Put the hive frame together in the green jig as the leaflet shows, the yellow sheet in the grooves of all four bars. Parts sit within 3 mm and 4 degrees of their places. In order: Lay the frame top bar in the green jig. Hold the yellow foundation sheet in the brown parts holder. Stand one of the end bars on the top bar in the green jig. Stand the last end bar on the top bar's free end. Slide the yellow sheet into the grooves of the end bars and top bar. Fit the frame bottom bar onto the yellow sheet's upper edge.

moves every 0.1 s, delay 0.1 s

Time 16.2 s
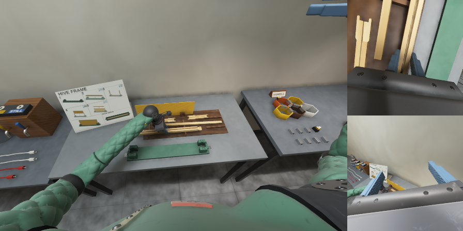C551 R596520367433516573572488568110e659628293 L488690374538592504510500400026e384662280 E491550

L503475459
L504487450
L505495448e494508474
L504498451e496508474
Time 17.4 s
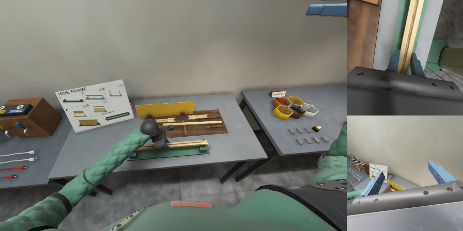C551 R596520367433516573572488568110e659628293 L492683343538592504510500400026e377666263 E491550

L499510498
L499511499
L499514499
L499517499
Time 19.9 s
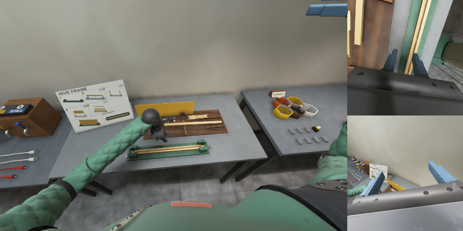C551 R596520367433516573572488568110e660628293 L487676353528596503510500400037e380661279 E491550

L501467545499500516500e528472564
L499472546499500516500e528470560
L499478545499500515500e525467555
L499483545499500515500e516456556
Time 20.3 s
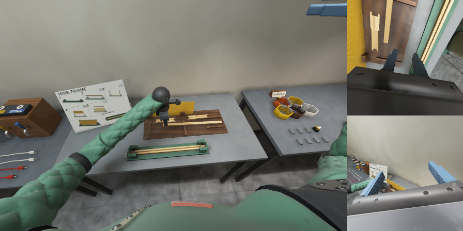C551 R595520366433516573572488568110e659628293 L488661374503600500510500400037e390650304 E491550

L498489547499500516500e511444559
L496493551499500517500e514437559
L496497554499500518500e521437554
L496500554499500518500e527434551
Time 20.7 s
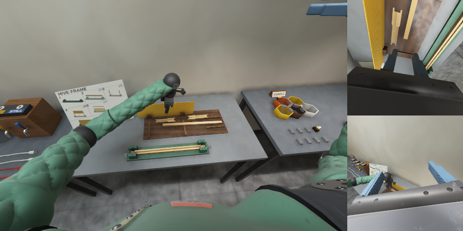C551 R595520366433516573572488568110e659628293 L487657395479598498510500400037e395628327 E491550

L496501544499500514500e528442541
L496500534500500511500e526454530
L497500519500501506500e521474518
L498498507
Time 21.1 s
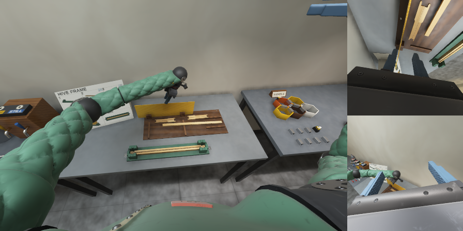C551 R595520366433516573572488568110e659628292 L485658414457590495510500401037e404604344 E491550

hold
hold
hold
hold
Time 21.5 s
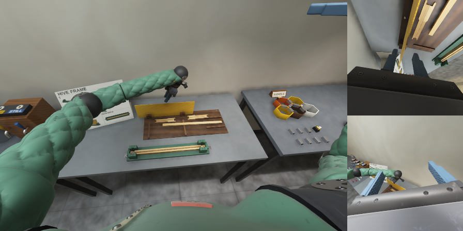C551 R595519366433516573572488568110e659627292 L485657417455589496509500400037e406601346 E491550

hold
L501500498
hold
hold
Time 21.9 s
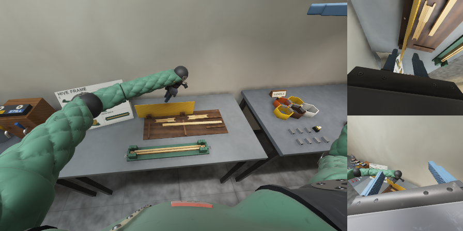C551 R595520366433516573572488568110e659627292 L485658417456589496509500400037e406601346 E491550

L498500499
L494507498e505495504
L490516498500499500500e501490504
L490519499e502488505
